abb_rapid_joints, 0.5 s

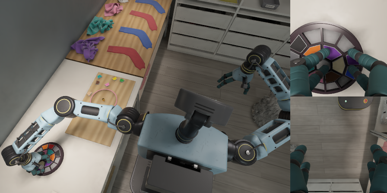R joints 105 52 -72 106 -71 115 150, 412 -211 1091, 0 0 -100, 0 100 0, 112, tips 19 -66 131, 19 66 131, -19 66 131, -19 -66 131. L joints 141 87 58 66 -105 -75 -159, -196 655 818, -1 -8 -100, -99 14 0, 31, tips 19 24 131, 19 -23 131, -19 -27 132, -19 27 132. Torso joints 629. Base. Camera -174 102 1791, 49 12 -86, 28 -96 2
T_ROB_R: MoveAbsJ [104.8,51.8,-72.2,106.3,-71.4,115.0,150.1], vmax, fine, tool0;
T_ROB_R: g_MoveTo 111.7;
T_ROB_R: Set_thumb [18.6,-65.8,131.2];
T_ROB_R: Set_index [18.6,65.7,131.2];
T_ROB_R: Set_middle [-18.6,65.7,131.2];
T_ROB_R: Set_ring [-18.6,-65.7,131.2];
T_ROB_L: MoveAbsJ [140.8,87.2,58.3,65.9,-104.7,-75.2,-159.3], vmax, fine, tool0;
T_ROB_L: g_MoveTo 30.8;
T_ROB_L: Set_thumb [18.6,23.8,131.0];
T_ROB_L: Set_index [18.6,-23.3,131.0];
T_ROB_L: Set_middle [-18.6,-27.0,131.5];
T_ROB_L: Set_ring [-18.6,26.6,131.6];
Set_torso [629.4];
Set_base [0.0,0.0,0.0];

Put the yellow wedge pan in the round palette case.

T_ROB_R: MoveAbsJ [104.7,51.8,-72.2,106.2,-71.5,115.0,150.0], vmax, fine, tool0;
T_ROB_L: MoveAbsJ [140.4,70.9,66.4,82.3,-113.8,-69.9,-154.7], vmax, fine, tool0;
T_ROB_L: g_MoveTo 31.2;
T_ROB_L: Set_thumb [18.6,23.2,130.3];
T_ROB_L: Set_index [18.6,-23.7,130.7];
T_ROB_L: Set_middle [-18.6,-23.5,130.5];
T_ROB_L: Set_ring [-18.6,24.1,130.7];
Set_base [-0.1,0.0,0.0];
